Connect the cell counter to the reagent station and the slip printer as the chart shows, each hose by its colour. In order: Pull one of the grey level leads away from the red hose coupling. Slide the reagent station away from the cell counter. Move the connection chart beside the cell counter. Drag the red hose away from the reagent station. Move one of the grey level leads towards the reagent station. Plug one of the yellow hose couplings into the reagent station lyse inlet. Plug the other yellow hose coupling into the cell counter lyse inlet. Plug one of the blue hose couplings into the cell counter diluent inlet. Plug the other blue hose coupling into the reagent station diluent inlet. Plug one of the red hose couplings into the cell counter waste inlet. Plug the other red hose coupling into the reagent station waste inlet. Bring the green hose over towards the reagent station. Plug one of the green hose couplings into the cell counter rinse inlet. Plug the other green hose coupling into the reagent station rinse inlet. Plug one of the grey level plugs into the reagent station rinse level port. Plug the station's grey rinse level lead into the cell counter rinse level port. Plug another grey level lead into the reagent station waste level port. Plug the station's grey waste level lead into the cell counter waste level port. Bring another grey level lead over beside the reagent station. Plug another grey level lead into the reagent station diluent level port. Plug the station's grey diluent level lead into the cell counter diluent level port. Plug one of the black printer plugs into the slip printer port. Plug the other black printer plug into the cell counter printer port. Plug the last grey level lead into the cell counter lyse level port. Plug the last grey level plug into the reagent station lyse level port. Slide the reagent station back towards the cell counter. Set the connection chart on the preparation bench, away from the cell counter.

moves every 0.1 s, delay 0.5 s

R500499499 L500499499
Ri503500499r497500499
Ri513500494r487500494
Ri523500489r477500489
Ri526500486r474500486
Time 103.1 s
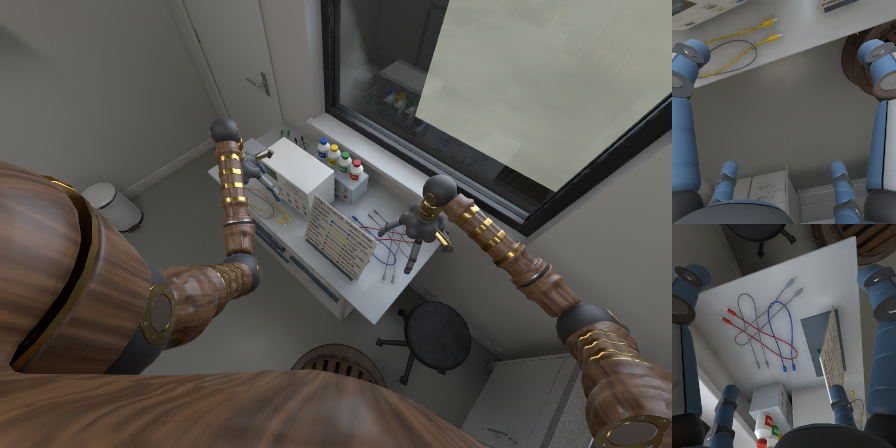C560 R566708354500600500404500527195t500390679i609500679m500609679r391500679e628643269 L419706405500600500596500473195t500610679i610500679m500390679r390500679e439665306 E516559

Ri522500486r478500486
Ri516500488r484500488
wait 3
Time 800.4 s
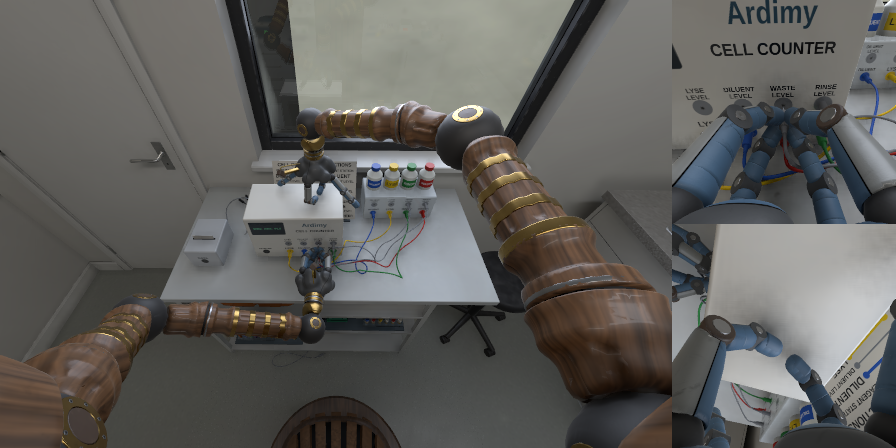C551 R483669419501600501536499593013t500484663i646500658m500516663r356500659e559568353 L484706384501513599572431508006t500513679i513500678m500487679r487500679e393647301 E500550

hold
hold
L501499500
hold
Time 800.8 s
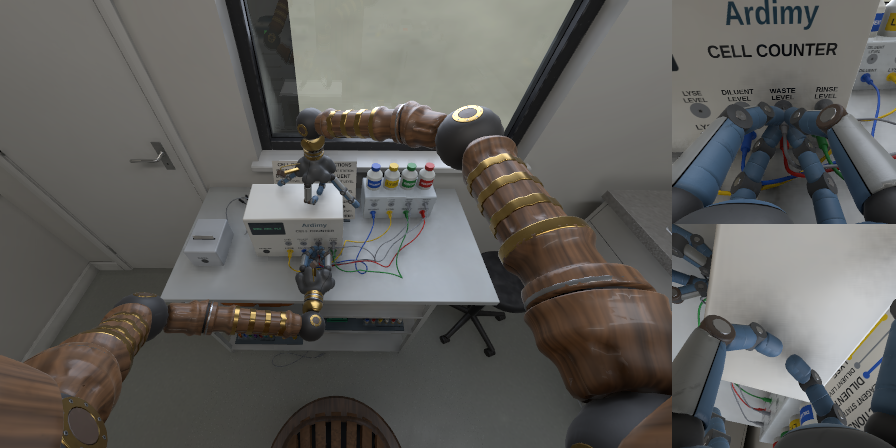C551 R483669419501600501536499593013t500484663i646500658m500516663r356500659e559568352 L484706385501513599572431508006t500513679i513501678m500487679r487500679e393647301 E500550

hold
hold
hold
hold
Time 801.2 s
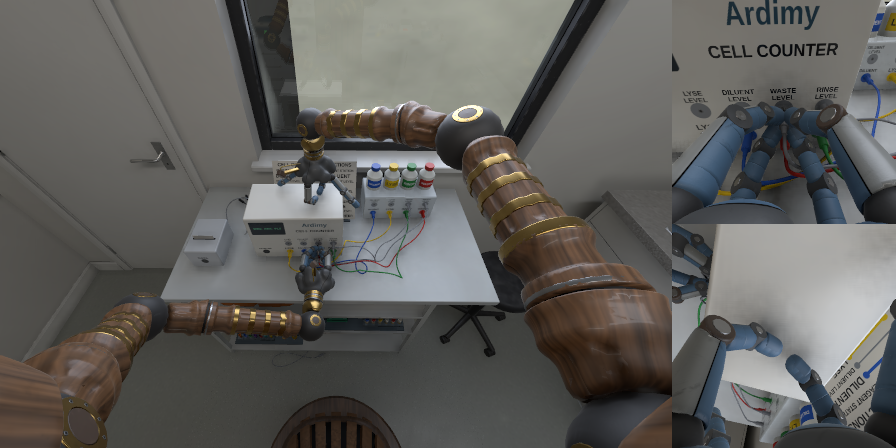C551 R483669419501600501536499593013t500484663i646500658m500516663r356500659e559568353 L484706386501513599572431508006t500513679i513501678m500487679r487500679e393647301 E500550

hold
hold
hold
hold
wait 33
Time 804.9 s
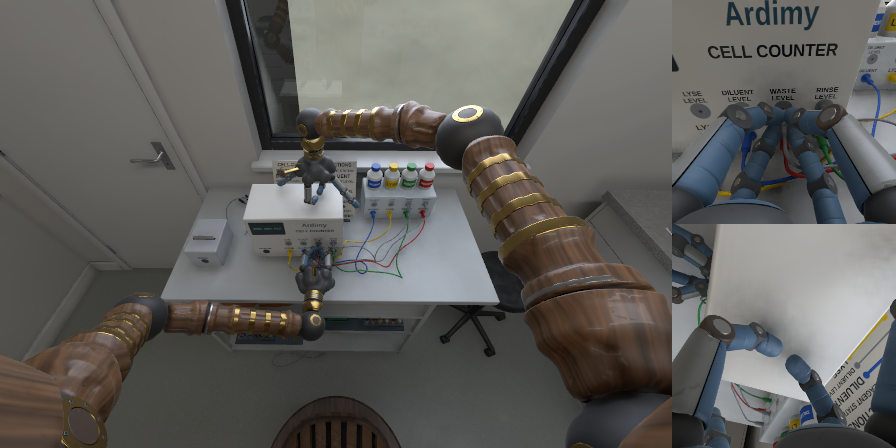C551 R483669419501600501536499593013t500484663i646500658m500516663r356500659e559568353 L484706386501513599572431508006t500513679i513501678m500487679r487500679e393647301 E500550

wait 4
R501505500 L500499501
R501510500500499501500 L500499503
R500511499 L501499504
R501508499 L501499504
R501510499
R501513499t500498502 L500500503
R502515499t500498502m501501501r498500498
R502517498t500502500i498500502m501495498r501500500
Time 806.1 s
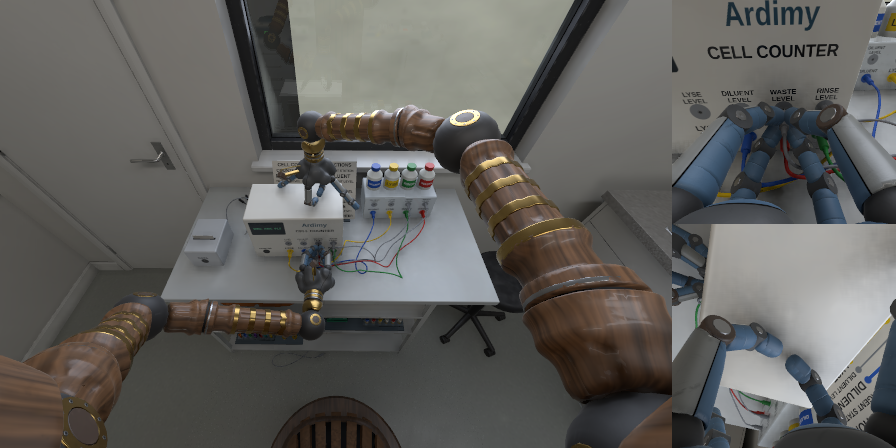C551 R483672420500600501535499593011t500485662i646500658m500516662r356500659e559570353 L484706387501513599572431508006t500513679i513501678m500487679r487500679e393647302 E500550

Rt500507497i494500505m501488493r504500503
R502515499t500511494i491500507m500482487r506500505
Rt500508496i491500508m500485489r506500505
Rt500506498i492500506m500488492r505500504
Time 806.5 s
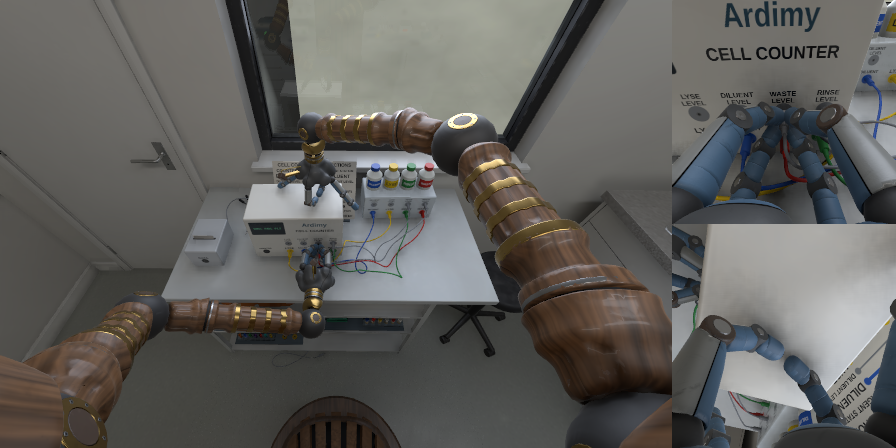C551 R483673421500600502535499594007t500487658i646500658m499514659r356500659e558572354 L483706388501512599572431508006t500513679i513501678m500487679r487500679e393647303 E500550

Rt500503501m500491496r504500503
Rt500502502i492500506m500493497r504500503
Rt500501503m500495499
Rt500500504m500497500
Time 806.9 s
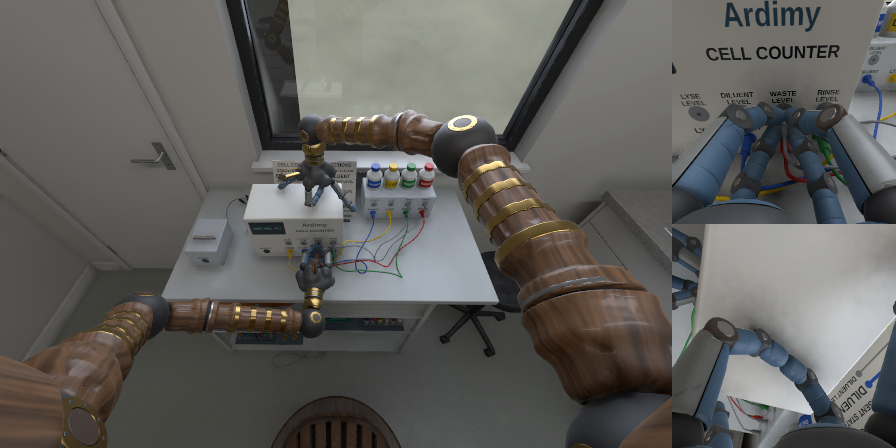C551 R482674421498600502535499594000t500492653i645500658m500507654r365500667e558573354 L483706388501512599572431508006t500513679i513501678m500487679r487500679e393647303 E500550

Rt500499504i492500506m500499501r502500501
Rt500498505m500501502
Rt500497506m500502504
Rt500496506m500503504r503500501
Rr504500502
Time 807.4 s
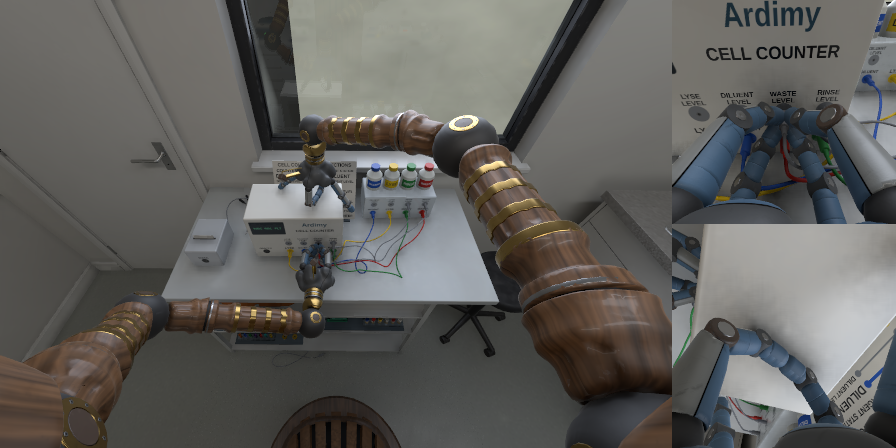C551 R482674421498600502535499594000t500492654i644500659m500507654r370500670e559572354 L484706388501512599572431508006t500513679i513501678m500487679r487500679e393647303 E500550

Rm500504504r505500503 Lt500487492i481499489m500521487r519500488
Rm500504505r506500503 L500500502t500480487i471499480m500531478r530500479
L500500503t500477485i468499477m500535475r533500476
Rm500502504r503500501 L500499505i468500476m500535474r533500475
Rt500497505m500501503r503500501 L500499508
Rr504500501 L499500510t500478485
